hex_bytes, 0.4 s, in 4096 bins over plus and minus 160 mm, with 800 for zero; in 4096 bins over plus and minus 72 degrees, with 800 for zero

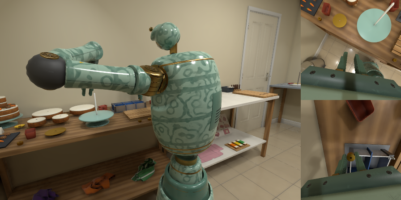R -112 300 1401, -1 100 0, 65 0 -76, 24. L -323 115 696, -33 92 23, 75 10 66, 22. Base. Camera 1222, -1 22 97, 100 3 0

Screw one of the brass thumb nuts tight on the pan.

7FE7FC7FF7FF80081AFFF800800800800800800CD8800800800
